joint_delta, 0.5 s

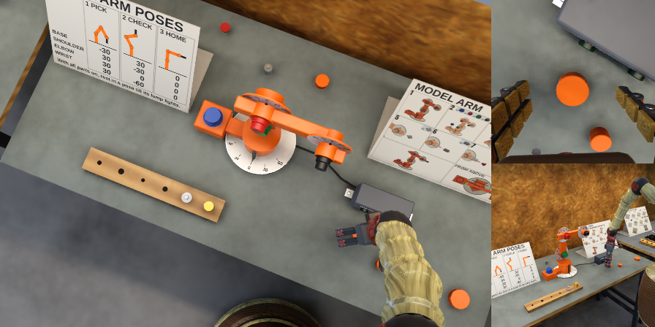R joints 3 29 28 99 1 24 -34, 560 -23 37, 0 0 -100, 52 -85 0, 110. Torso joints 264. Base. Camera 405 253 1417, 16 6 -99, 36 -93 0

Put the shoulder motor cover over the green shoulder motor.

R501511508496505481495455
